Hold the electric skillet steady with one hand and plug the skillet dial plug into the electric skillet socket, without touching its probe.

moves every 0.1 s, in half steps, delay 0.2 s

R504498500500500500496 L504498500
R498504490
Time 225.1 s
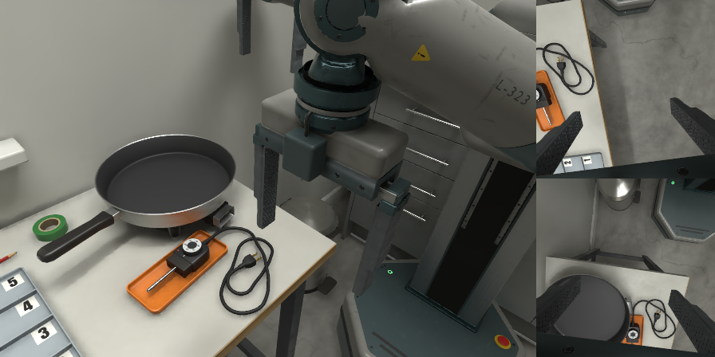C537 R504560427500600500573500431128e506532502 L516578317500600500573500431128e594542306

R488514474502498499491
R474530448504496498500
R461546423505496496492
R453558405505494496500
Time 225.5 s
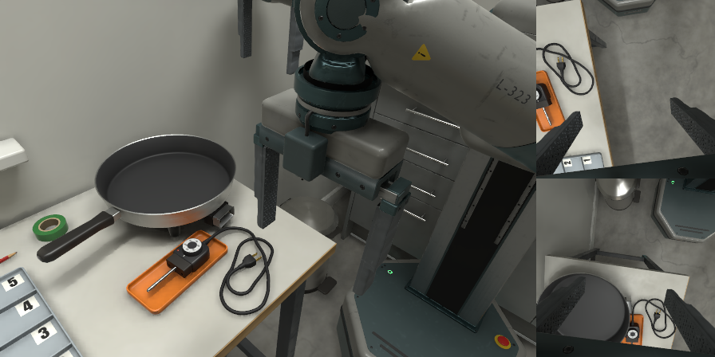C537 R503562424501600501573500432115e505531500 L516578317500600500573500431128e594542306

R447564397505494496492
R445566393505494496500e463486403
R444568391505494496491
R444568389505494496500
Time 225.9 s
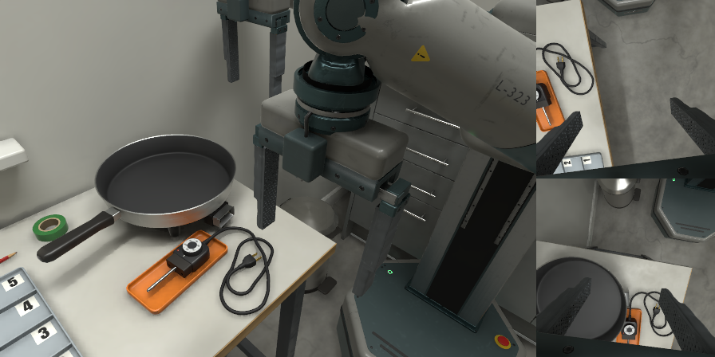C537 R495572409504600504575500434099e499529487 L516578317500600500573500431128e594542306

R444568389505494498492
R442568390505494498500
R442568390505492498492
R443568392505492498500e479510371
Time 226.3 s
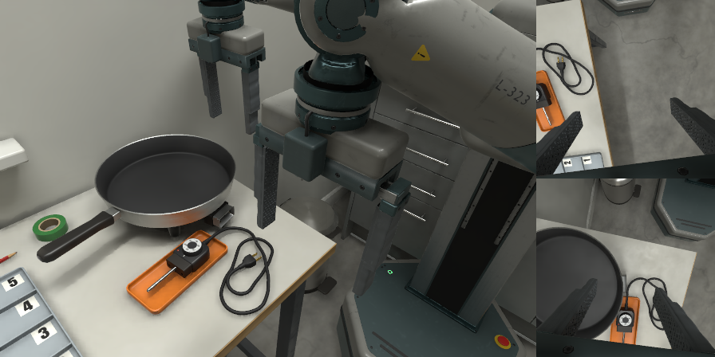C537 R486582393507599508577500436082e494528470 L516578317500600500573500431128e594542306

R444570391505494498494e485514369
R446572395505494498500e490518366
R447574401504494498497
R449578411504494498500
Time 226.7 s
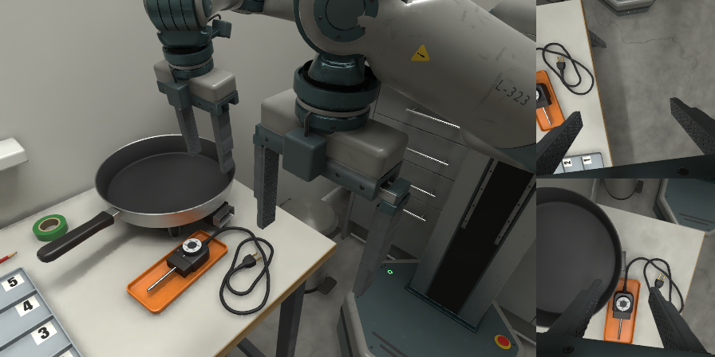C537 R477593376509599512579500439068e491530451 L516578317500600500573500431128e594542306

R453584420
R461580438
R472568458
R484546474
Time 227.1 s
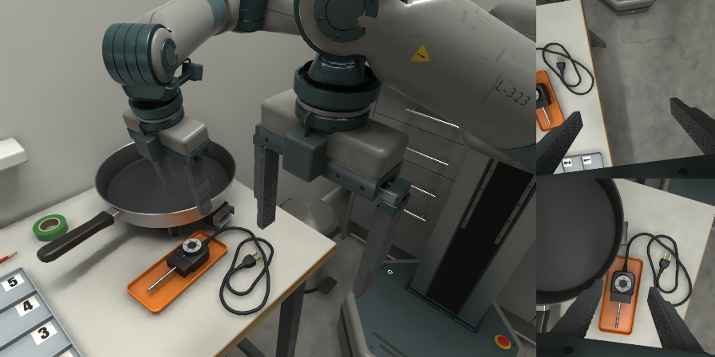C537 R468607363511598514581500441065e491536434 L516578317500600500573500431128e594542306

hold
hold
hold
R502498499500500500500
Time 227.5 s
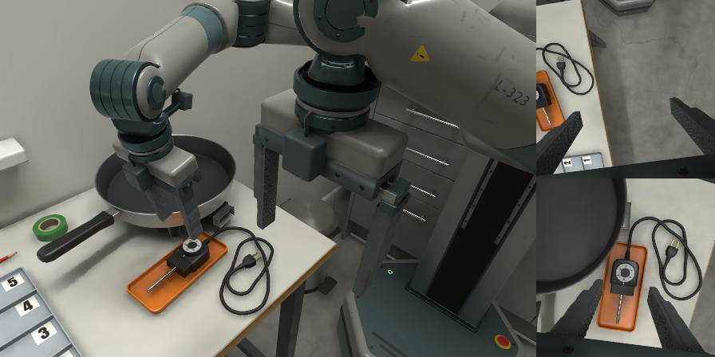C537 R467612360510598514581500441065e491539431 L516578317500600500573500431128e594542306

hold
hold
R503500501
R505518502
R503540503
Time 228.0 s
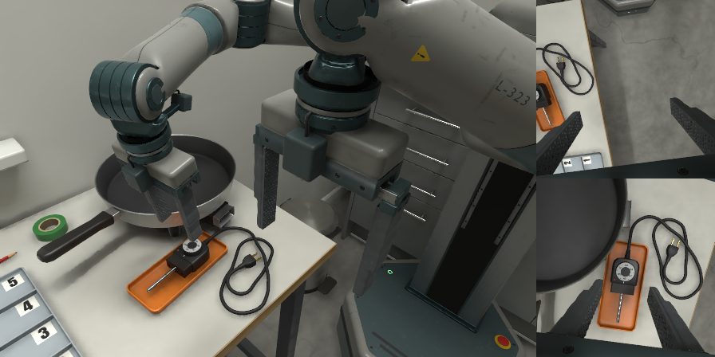C537 R467612360510598514581500441065e491539430 L516578317500600500573500431128e594542306

R503568503e499532487
R503586501500500500497
R503592501
R503588501
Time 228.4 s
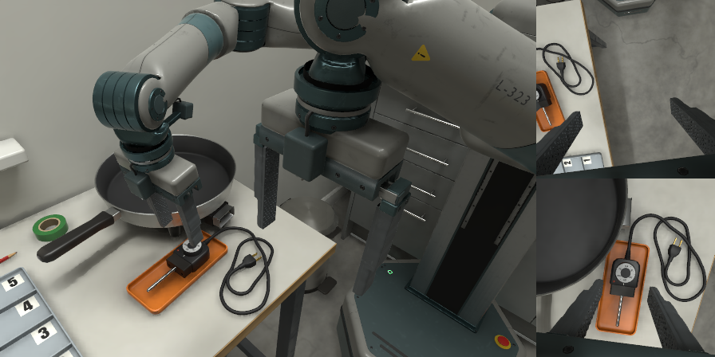C537 R467618361510598514581500441065e491543430 L516578317500600500573500431128e594542306

R503570501
R503552501
R503530501
hold
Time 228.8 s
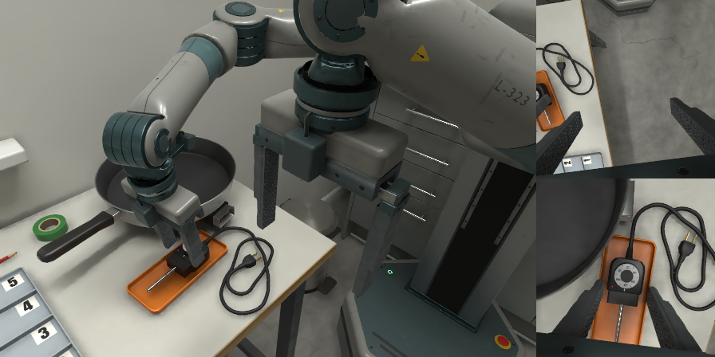C537 R467631361511598514581500441062e491549429 L516578317500600500573500431128e594542306

hold
R503498501500502500460
R503498501500500500460
R503496501500500500460
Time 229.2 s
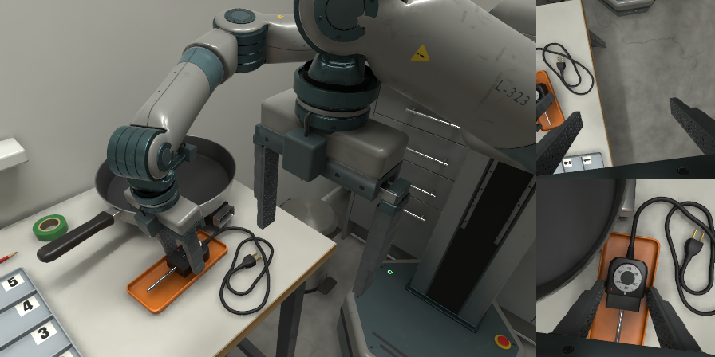C537 R467634361510598514581500441062e491550429 L516578317500600500573500431128e594542306

R503496501501500502490
R503498501501500502490
R503498501500500500490
hold
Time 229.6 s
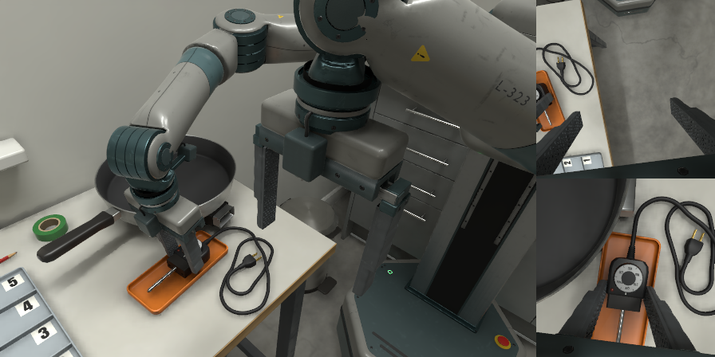C537 R467634361510598514581500441054e491550429 L516578317500600500573500431128e594542306

hold
hold
hold
hold
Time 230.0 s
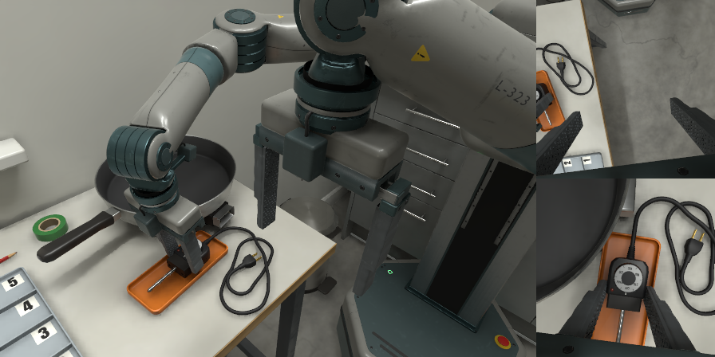C537 R467634361511598514581500441054e491550429 L516578317500600500573500431128e594542306

hold
R504496500
hold
R507494501
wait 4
R505486498501502502500 L502506514497506503496e502502499
R509472496501506502500e499484494 L499516531493512508488e506502493
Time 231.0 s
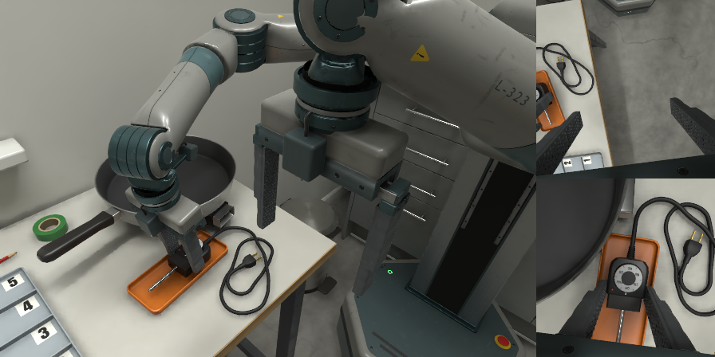C537 R467634361511598514581500441054e491550430 L516578317500600500573500431128e594542306

R518454496500514500500 L497530556489522514500e509502485
R526442499500524500500 L494540575484530518491e510496484
R534446502500534500500 L494550588483536521500e512490483
R538456507500540500500 L493554595484538523492e509496487
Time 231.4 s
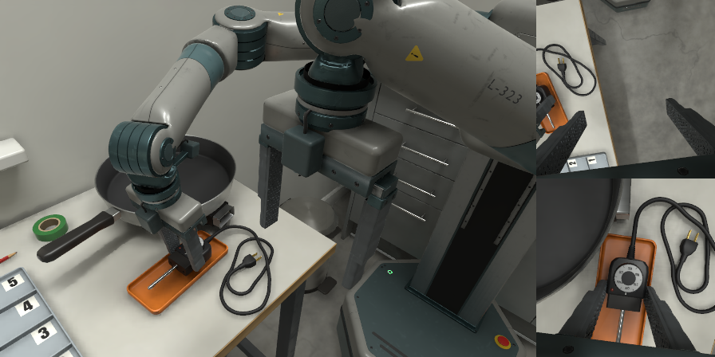C537 R468630360511598514579500438054e491547430 L515581322496600496568500427107e596542304

R540470511500544500500 L492556598485538524500e502510495
R541480512499546498500 L491556601487538525492e496526502
R541488512499548498500 L491556601487538525500
R539492513499548498500 L489554602490540526492
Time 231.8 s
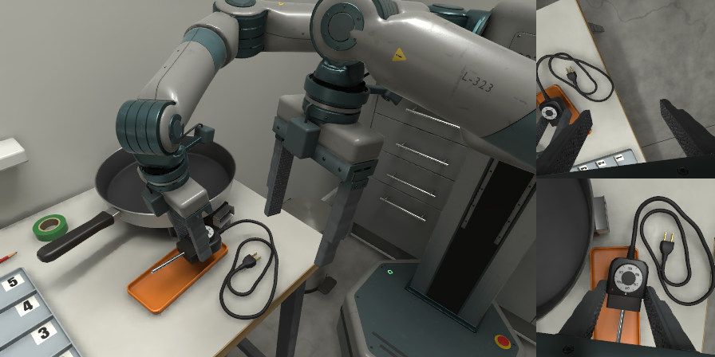C537 R473624361513599511564500423054e490544435 L513589336483598488553499415091e597542302

R539494513499548498500 L489552602491540528500
R540496515500548500500 L488554600491540528494
R540496515500548500500 L484556595493538529500
R540496515500548500500 L476562588493538529497
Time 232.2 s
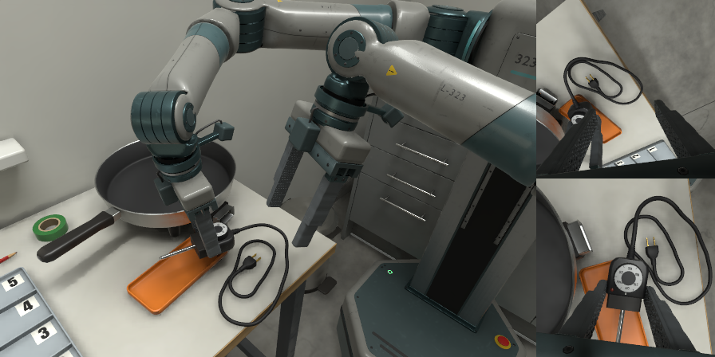C537 R479623363516599507543500410054e490544441 L511598351467593487534500406077e596548304

R540496515499548498500e499496531 L467568572495538528500
R539498513499546498500 L459572556497536528500
R532498512499538498500 L461562535499530522500
R526496508500528500500 L467548519499522518500
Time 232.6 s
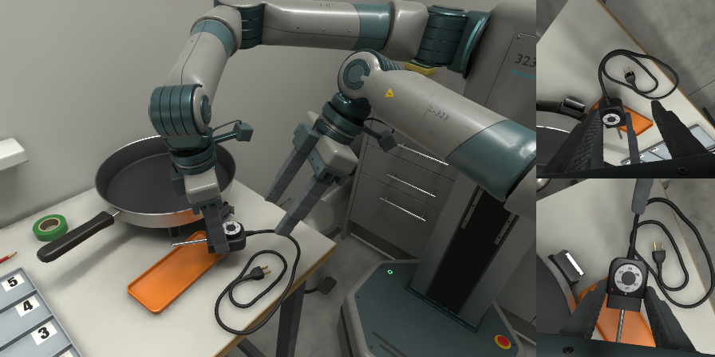C537 R485623366517599502516500401054e489543447 L505609365450586493513500401074e595557305

R516496506500518500500 L479528507
L490514502
hold
hold
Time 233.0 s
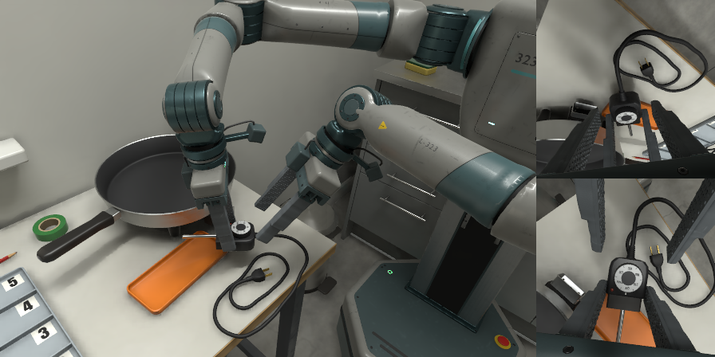C537 R488624367517599500504500400054e490543450 L501615367443582498504500400074e596563305

hold
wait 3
L506496499
hold
hold
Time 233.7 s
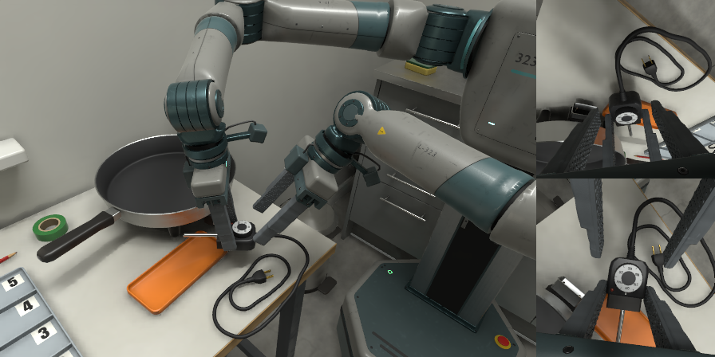C537 R488624367517599500503500400054e490543450 L501616367443582498503500400074e596563305

L504496500
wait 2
L496508500500500500497
L489518500500502500494
L480534500e495520513
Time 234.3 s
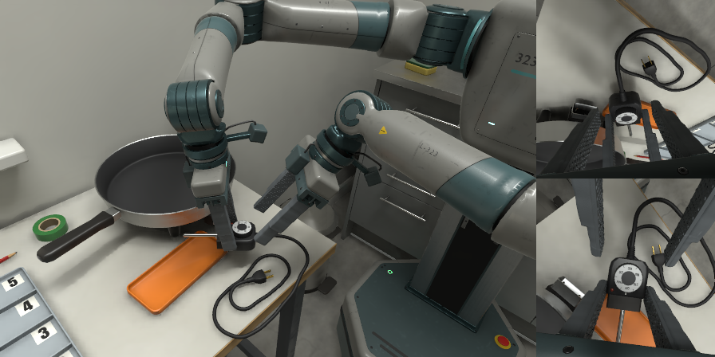C537 R488624367517599500503500400054e490543450 L501616367443582498503500400074e596563305

L476542500e494522516
L475542498501500502500e494522516
L479534498
L487522499
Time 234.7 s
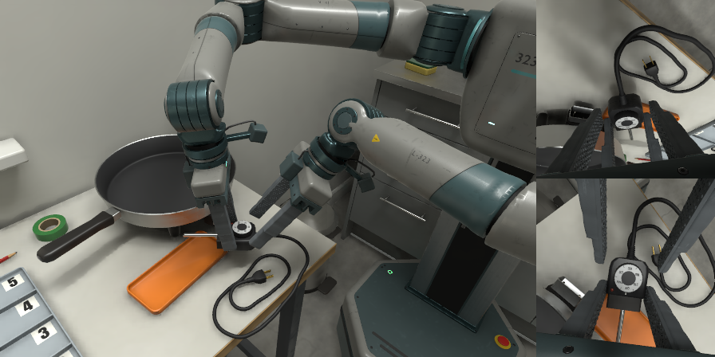C537 R488624367517599500503500400054e490543450 L497622367443582499502500400068e595566307

hold
hold
L503498501500500500460
L504498500500500500460
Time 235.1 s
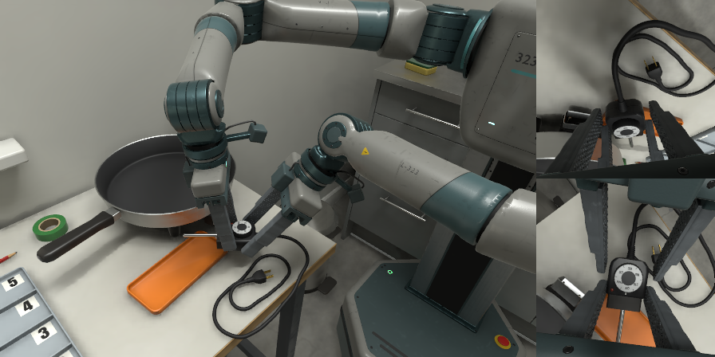C537 R488624367517599500503500400054e490543450 L495625367442582499502500400068e595568308

L504498500500500500460
L504498498500500500490
L504498498500500500490
L504498498500500500490
